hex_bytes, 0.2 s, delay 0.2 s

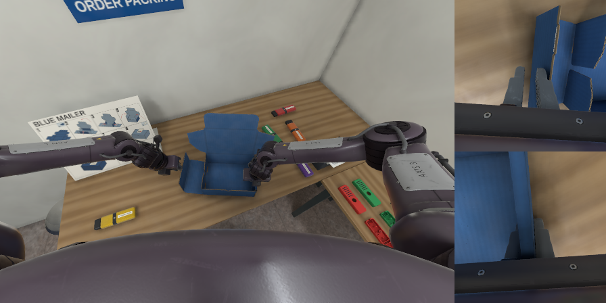R 125 738 315, 1 98 22, 100 0 -5, 9. L -217 661 335, 26 93 25, 97 -26 -4, 14. Base. Head 0 57. Camera 757, 0 84 54, 100 0 0

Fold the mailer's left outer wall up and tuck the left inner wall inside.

800800800800800800EC980F8537E07DE7FD805DE6800800800800800
